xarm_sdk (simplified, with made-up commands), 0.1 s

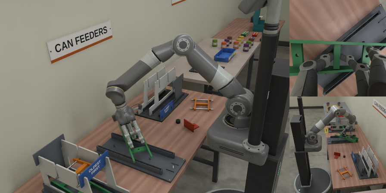R 534 260 897, -20 -11 -97, -78 62 9, 14, tips 0 -23 175, 30 95 177, 0 15 178, -30 96 176. Base. Camera -256 1161 1748, 54 -70 -46, -81 -58 -7
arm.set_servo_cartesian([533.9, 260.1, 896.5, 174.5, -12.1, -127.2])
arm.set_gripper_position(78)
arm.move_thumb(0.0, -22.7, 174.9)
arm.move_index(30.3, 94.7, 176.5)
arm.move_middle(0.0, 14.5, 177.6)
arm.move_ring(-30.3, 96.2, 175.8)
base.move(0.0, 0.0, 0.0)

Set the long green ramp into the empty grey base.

arm.set_servo_cartesian([528.6, 271.9, 897.2, 174.7, -12.3, -118.2])
arm.set_gripper_position(0)
arm.move_thumb(0.0, 4.9, 162.1)
arm.move_index(30.3, 95.4, 175.9)
arm.move_middle(0.0, -28.4, 150.8)
arm.move_ring(-30.3, 95.8, 176.2)
